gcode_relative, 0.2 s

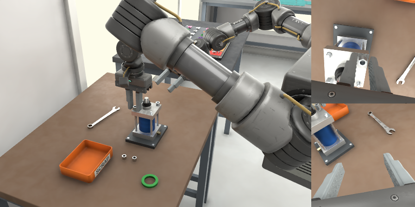R 617 -62 101, 22 83 -50, 97 -26 0, 70. L 570 166 133, 0 0 -100, 98 19 0, 21. Base. Camera -3 776 658, 53 -67 -53, -78 -62 0

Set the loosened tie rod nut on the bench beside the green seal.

T2 G91 G1 X-0.3 Y-0.3 Z0.6 A0.0 B0.0 C-24.5 S21.0
